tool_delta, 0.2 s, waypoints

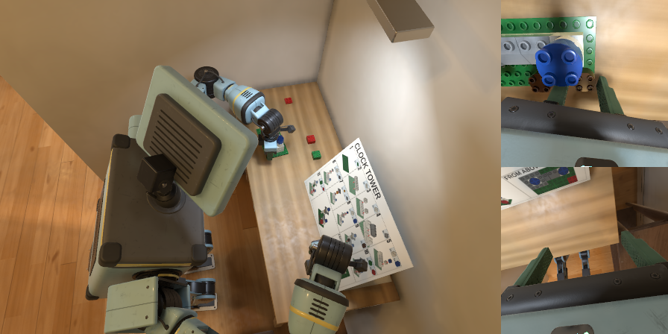R 164 913 176, 0 100 0, 13 0 -99, 110. L 49 1092 691, 1 100 0, 2 0 -100, 41. Base. Camera 1116, -2 87 50, 100 3 0

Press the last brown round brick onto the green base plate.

R500500499 L500500501500500500505 B500500500
